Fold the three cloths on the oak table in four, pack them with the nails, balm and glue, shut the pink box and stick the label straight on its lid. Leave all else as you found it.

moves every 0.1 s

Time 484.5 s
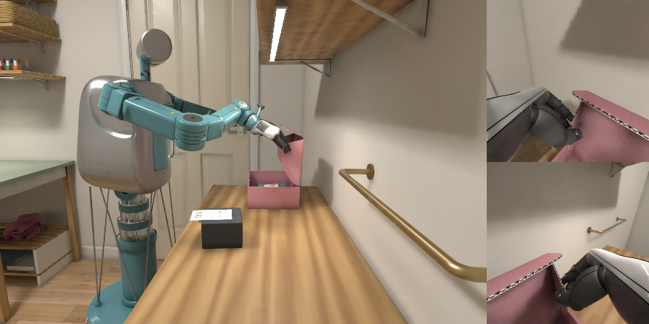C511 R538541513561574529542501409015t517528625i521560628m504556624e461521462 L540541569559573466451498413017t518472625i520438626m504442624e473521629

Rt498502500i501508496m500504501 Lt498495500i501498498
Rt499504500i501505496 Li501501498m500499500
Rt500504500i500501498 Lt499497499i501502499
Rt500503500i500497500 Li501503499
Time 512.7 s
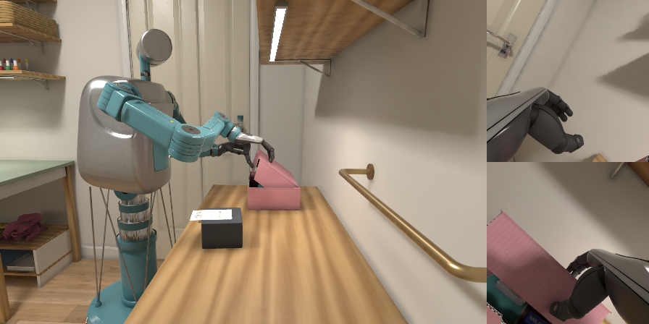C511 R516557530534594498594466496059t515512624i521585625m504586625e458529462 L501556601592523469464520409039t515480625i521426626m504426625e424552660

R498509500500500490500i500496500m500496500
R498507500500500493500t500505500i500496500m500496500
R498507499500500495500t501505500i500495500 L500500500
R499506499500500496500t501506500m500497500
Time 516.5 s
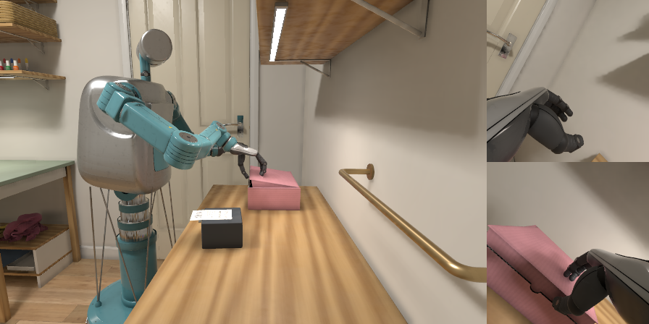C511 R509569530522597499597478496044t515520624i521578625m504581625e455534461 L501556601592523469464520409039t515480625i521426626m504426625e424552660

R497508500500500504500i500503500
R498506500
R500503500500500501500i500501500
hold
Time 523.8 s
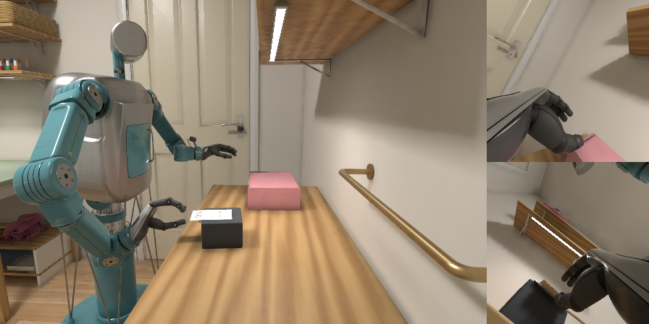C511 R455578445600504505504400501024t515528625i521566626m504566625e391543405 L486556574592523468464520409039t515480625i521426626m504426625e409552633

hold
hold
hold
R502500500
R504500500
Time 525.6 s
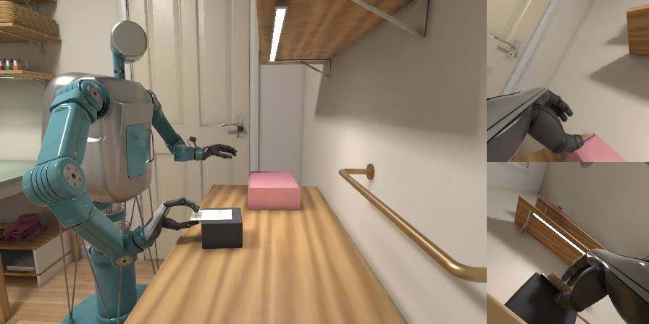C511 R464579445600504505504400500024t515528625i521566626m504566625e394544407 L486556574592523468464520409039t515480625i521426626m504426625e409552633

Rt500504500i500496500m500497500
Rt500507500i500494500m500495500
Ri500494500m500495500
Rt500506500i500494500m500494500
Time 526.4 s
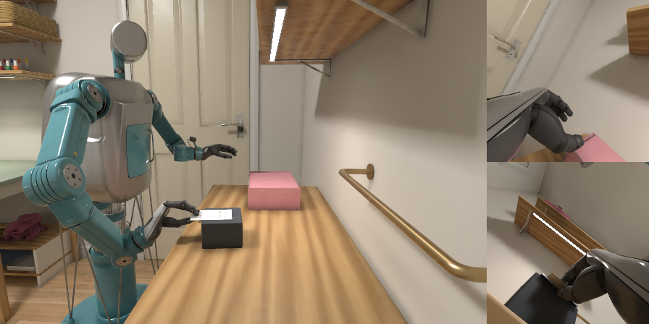C511 R464579445600504505504400500000t515540625i521554626m504554626e394544407 L486556574592523468464520409039t515480625i521426626m504426625e409552633

Rt500505498i500495498m500498499
Rt501510496i499492497m500497498
Rt502516493i499489495m500495496
hold
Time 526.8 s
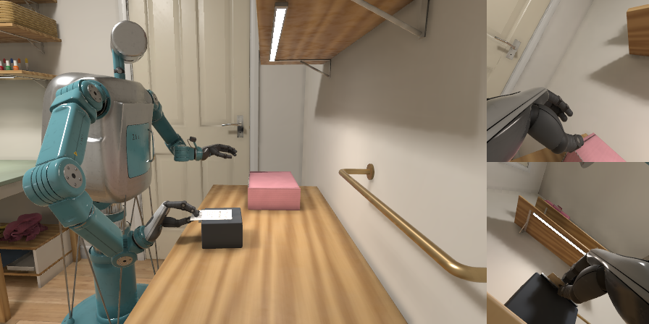C511 R464579445600504505504400500000t515541624i521552626m504553625e394544407 L486556574592523468464520409039t515480625i521426626m504426625e409552633

Rt502516494i499489495
Rm501495498
hold
hold
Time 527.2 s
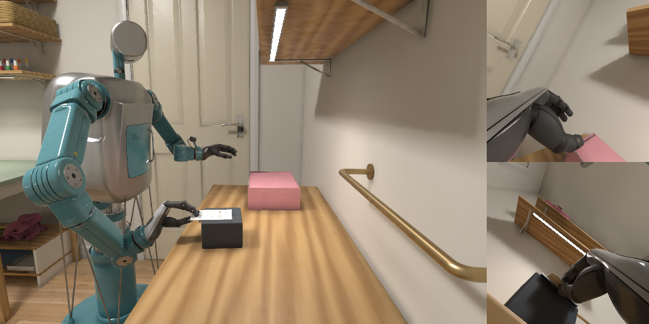C511 R465579445600504505504400500000t515542624i521552625m504553625e394544407 L486556574592523468464520409039t515480625i521426626m504426625e409552633

R499500500
R499499500
R499498500
R498497500
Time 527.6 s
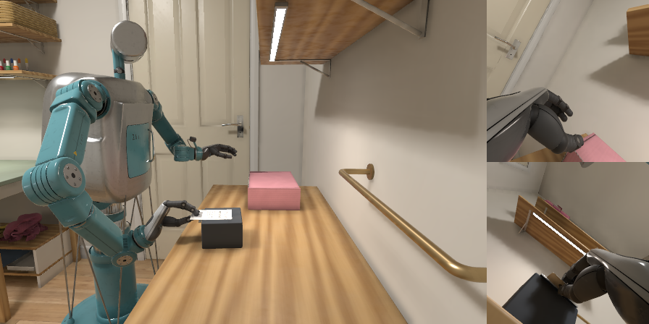C511 R464578445600504505504400500000t515542624i521552625m504553625e394544406 L486556574592523468464520409039t515480625i521426626m504426625e409552633

R498496500
R497496500
R496495500
R497496500
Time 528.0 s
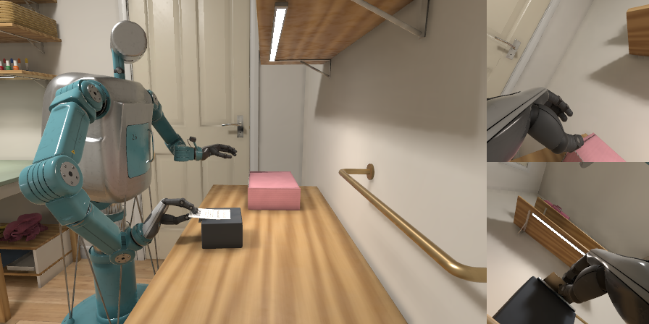C511 R463576445600504505504400500000t515542624i521552625m504553625e394543405 L486556574592523468464520409039t515480625i521426626m504426625e409552633

R498497500
R498497500
hold
hold
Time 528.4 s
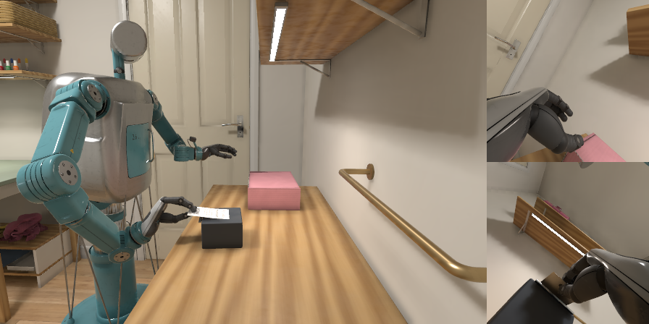C511 R463575445600504505504400500000t515542624i521552625m504553625e393542405 L486556574592523468464520409039t515480625i521426626m504426625e409552633

hold
R499495500
R498489500
R499482501
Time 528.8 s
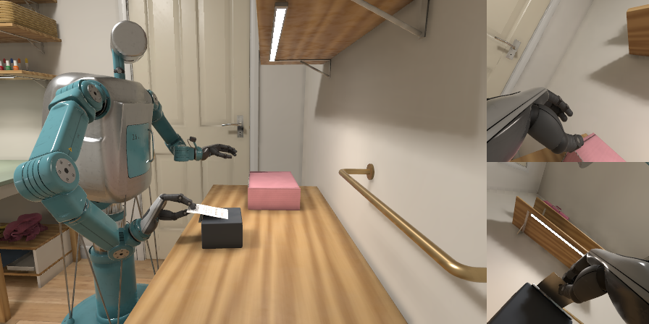C511 R462572445600504505504400500000t515542624i521552625m504553625e393540404 L486556574592523468464520409039t515480625i521426626m504426625e409552633

R499478502
R501477504
R504478507
R507479510
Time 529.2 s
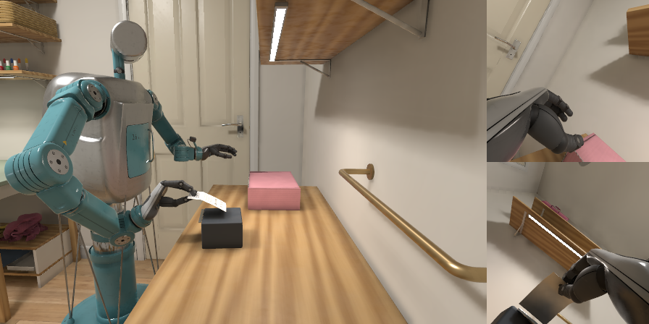C511 R463563447600504505504400500000t515542624i521552625m504553625e392535400 L486556574592523468464520409039t515480625i521426626m504426625e409552633

R508481513
R510484515500501500500
R511487517
R511490519500501501500
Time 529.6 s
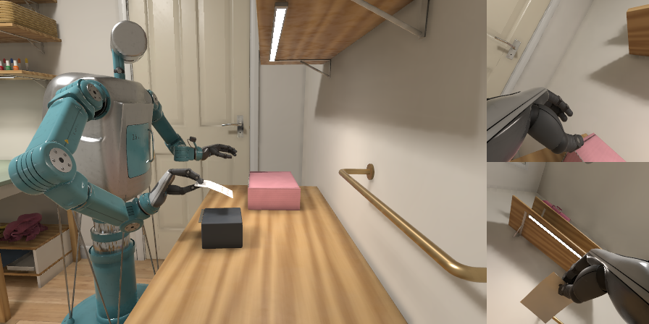C511 R467557454600504504504400500000t515542624i521552625m504553625e393535400 L486556574592523469464520409039t515480625i521426626m504426625e409552633

R511492520500501501500
R512493521500501501500e513508508
R512494521500501501500
R511496519500501501500
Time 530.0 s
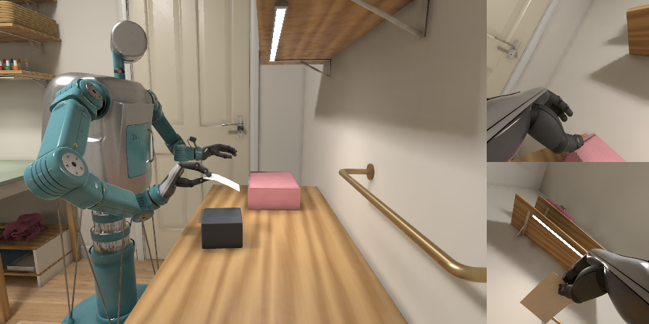C511 R472554461600506502506400500000t515542624i521552625m504553625e398538404 L486556574592523469464520409039t515480625i521426626m504426625e409552633

R509498516500501501500
R507499513
R505500509
R503500504500500501500
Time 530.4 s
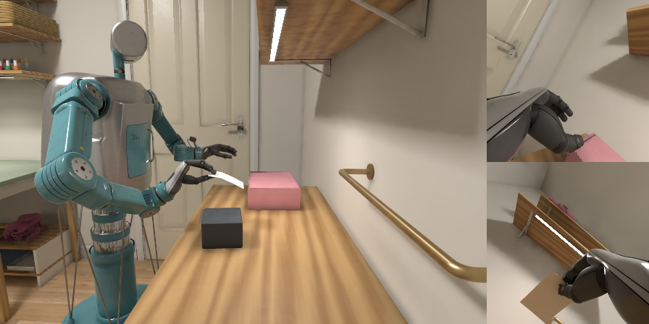C511 R475554467600507501507400500000t515542624i521552625m504553625e401542407 L486556574592523468464520409039t515480625i521426626m504426625e409552633

R501500501
hold
hold
B502503500
B508512500
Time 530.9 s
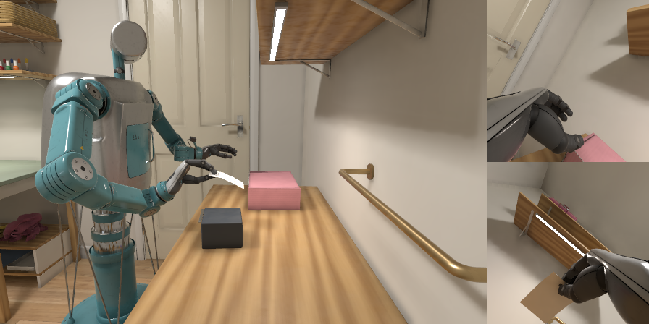C511 R475554467600507501507400500000t515542624i521552625m504553625e401542407 L486556574592523468464520409039t515480625i521426626m504426625e410552634

B516525500
B524536500
B529544500
B531547499
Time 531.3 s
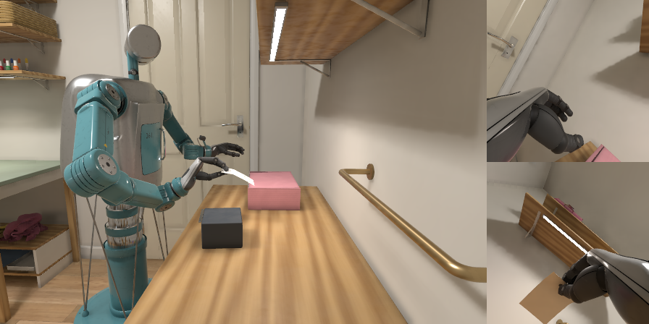C511 R486554481600507501507400500000t515542624i521552625m504553625e412542421 L496556588592523469464520409039t515480625i521426626m504426625e420552647

B530545499
B527540500
B521531500
B513520500
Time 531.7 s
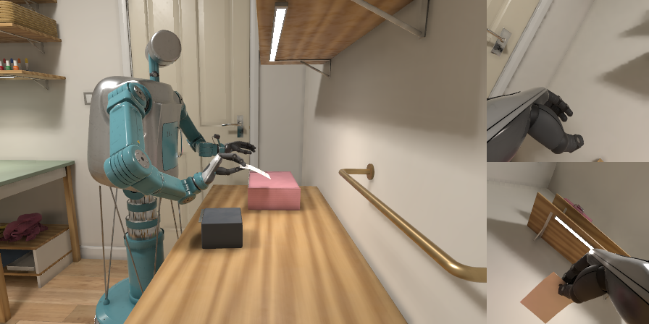C511 R498554497600508501508400500000t515542624i521552625m504553625e425542438 L509556604592523468464520409039t515480625i521426626m504426625e433552664

hold
hold
hold
hold
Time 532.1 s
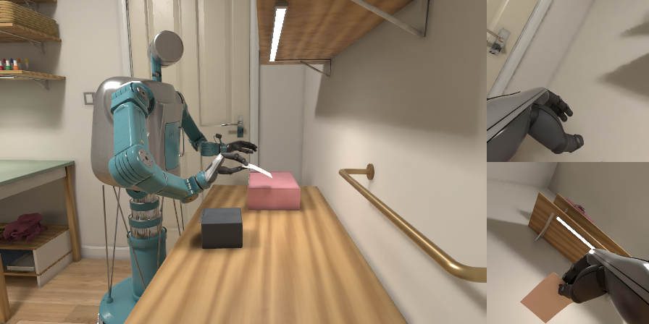C511 R500554500600507501507400500000t515542624i521552625m504553625e426542440 L510556606592523468464520409039t515480625i521426626m504426625e434552666

hold
hold
hold
R501500502 L502499498503502502500t500496500i500504500m500504500
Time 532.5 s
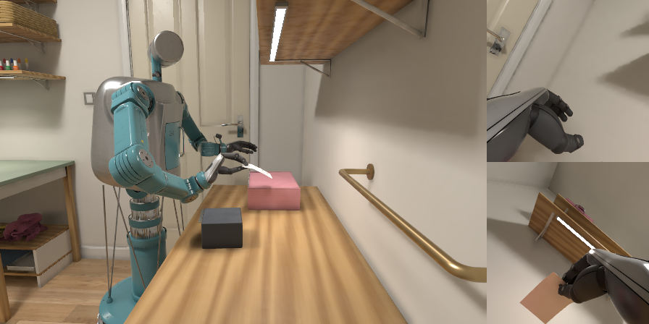C511 R500554500600507501507400500000t515542624i521552625m504553625e426542440 L511556606592523468463520409039t515480625i521426626m504426625e434552666

R503500505 L505498496506505504500t500494500i500506500m500505500
R504500508500501501500 L508497493509509506500t500494500i500506500m500505500
R505500510 L510497491512511508500t500495500i500506500m500505500
R506500511500500502500 L511497490513512509500t499495500i500506500m500505500
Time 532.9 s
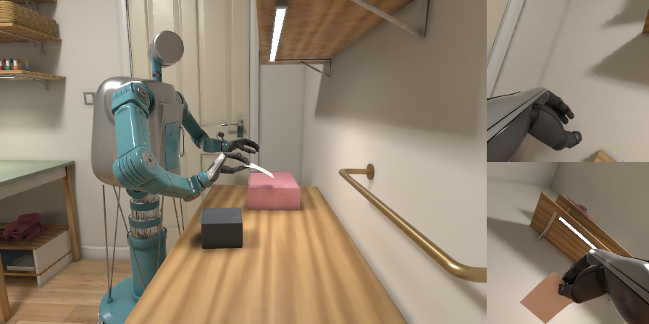C511 R501554503600508500508400500000t515542624i521552625m504553625e427544442 L513556604586535462452528417026t516474625i521433626m504432625e437549669

R506500511 L510496490513512509500t499495500i500506500m500505500
R506499511500501501500t501514495i499489496 L510496490513513509500t500495500i500506500m500505500
R506499511500501501500 L511497490513513509500t500495500i500506500m500505500
R507500512 L511497489513512509500t500495500i500505500m500505500e517483505
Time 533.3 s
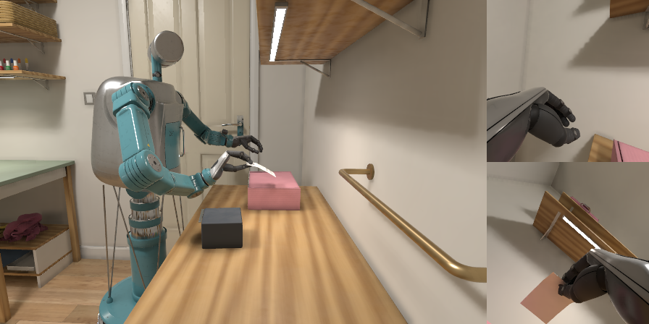C511 R504554508599510499510401500000t515542624i521552626m504553625e429546445 L517555599572553456434534433013t515468625i521440626m504438626e442542672

R507501512500500502500 L511497488513512508500t500495500m500505500
R506500512500501502500 L511497488513512509500t500493498i500506498m500503499
R506499512 L510498489513512509500t500498500i500501500m500502500
R506500512500500501500 L510498488513513509500
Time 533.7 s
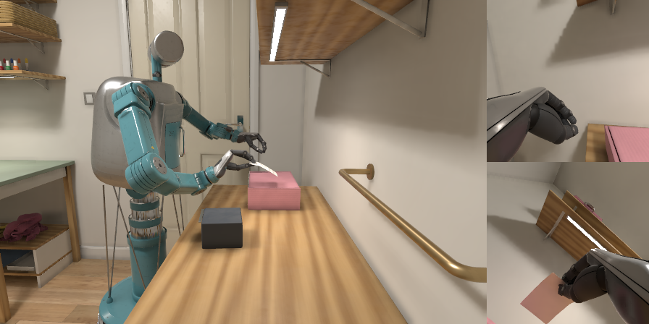C511 R507554513599512498512401500000t515542624i521552626m504553625e432549449 L522555593555572457418536456003t515462624i521445625m504443625e450536672

R507500513500500502500 L511498488513512509500
R507500514500501502500 L511498487513512509500
R507501514500501502500 L511499487513512509500
R507501515500500502500e510504512 L511499487513512509500
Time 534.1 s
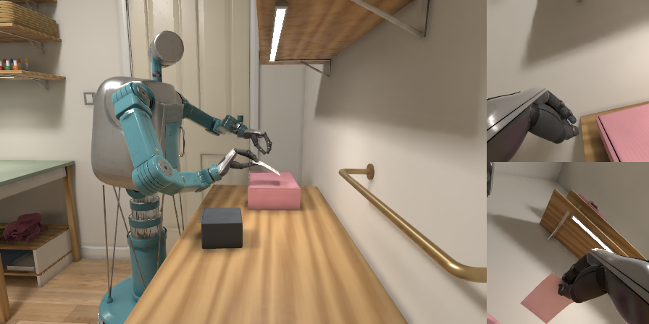C511 R510554519599515497515401500000t515542624i521552626m504553625e435552454 L526555588537586464408531478004t515463625i521444626m504443626e458531669

R508501515500500502500 L510499486513512509500
R508501515500501502500 L510499486513513508500
R507501515500501502500 L510500486513513508500e522483485
R507501515500501502500 L511500486513512509500
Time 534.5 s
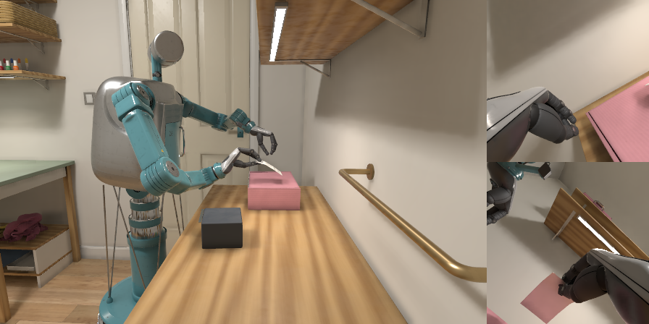C511 R513554525598517496517402499000t515542624i521552626m504553625e438554459 L529555583522594475403523498004t515463625i521444626m504443626e467525663

R507501515500500502500 L511500485513512509500
R507501514500500503500 L510500485513512509500
R506501512 L509500485513512508500
R506501510500501502500 L508501485510514506500
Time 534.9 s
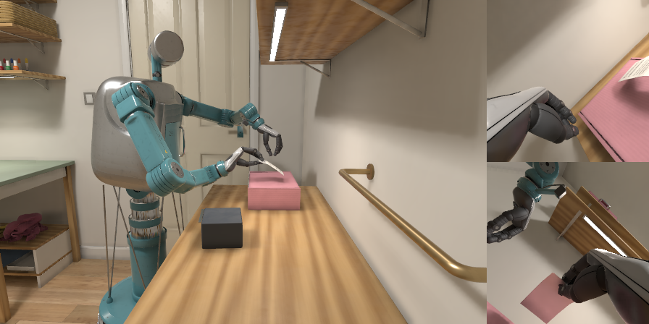C511 R516555531598521495521402499000t515542624i521552626m504553625e441556465 L533555578507599491402508518004t515463625i521444626m504443626e476519654

R506501510 L508502485507516504500
R505501510500500502500 L508501486505518502500
R504502509 L507501486503519501500
R504502508500500501500 L507502486501519501500
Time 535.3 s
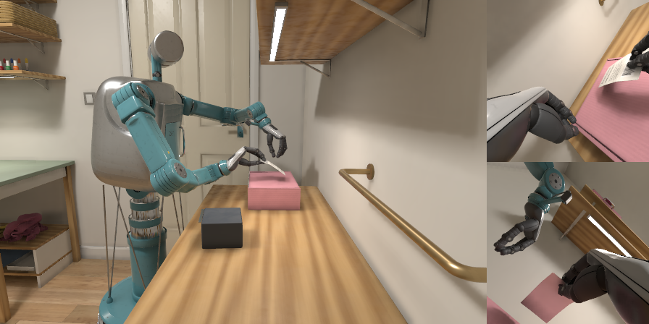C511 R518556535597523495523403499000t515542624i521552626m504553625e442557469 L536556572501600498410502543004t515463625i521444626m504443626e480517648

R505502508 L507503485501520501500
R505502507501500501500 L507503485501520501500
R504502506 L506503485501520501500
R503502506500501501500e505500506 L506502485501520500500
